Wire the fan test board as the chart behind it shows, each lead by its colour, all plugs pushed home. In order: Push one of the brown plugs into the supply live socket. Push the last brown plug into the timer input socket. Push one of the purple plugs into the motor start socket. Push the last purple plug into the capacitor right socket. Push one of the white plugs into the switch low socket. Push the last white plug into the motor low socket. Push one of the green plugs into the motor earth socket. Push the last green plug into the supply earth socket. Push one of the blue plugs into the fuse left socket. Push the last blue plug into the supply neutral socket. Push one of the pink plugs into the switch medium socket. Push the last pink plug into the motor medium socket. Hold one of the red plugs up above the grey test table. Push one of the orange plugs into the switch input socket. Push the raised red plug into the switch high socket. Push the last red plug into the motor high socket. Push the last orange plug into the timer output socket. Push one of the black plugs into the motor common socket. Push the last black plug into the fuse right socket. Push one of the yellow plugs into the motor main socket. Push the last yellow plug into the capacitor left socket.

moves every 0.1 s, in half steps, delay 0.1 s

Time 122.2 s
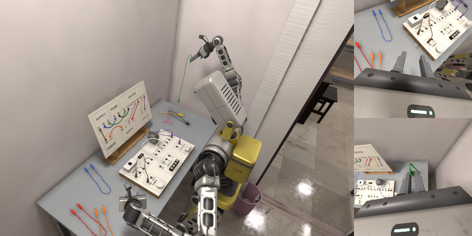C539 R544659599436574520530500596010e616673562 L478738388486566573598500519036e552703319

R501522456
R500532438e545520498
R501540421499500498500e548522496
R501546408
R500550402
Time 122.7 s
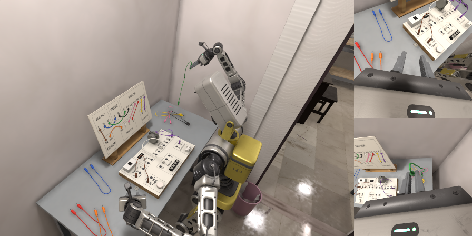C539 R544668582437575520530500595010e627679561 L478738388486566573598500519036e552703319

R500552402
R502552402
R500550402498498497500
R496550403
R491552406
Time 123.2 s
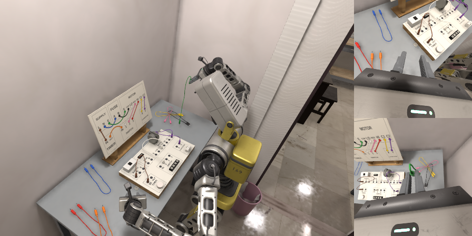C539 R544681556438576520530500595010e634683560 L478738388486566573598500519036e552703319

R481554414
R470556418497500499500
R459562422e449492511
R453564428499500498500e435490511
R447564431
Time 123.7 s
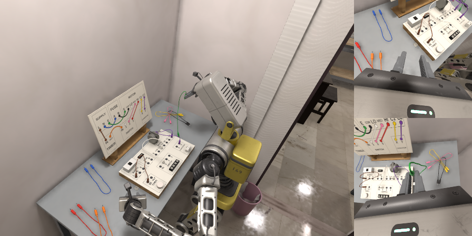C539 R534699533439577520530500595010e624682562 L478738388486566573598500519036e552703319

R446566432
R447568431499500498500
R449566430
R451566429
R453566428
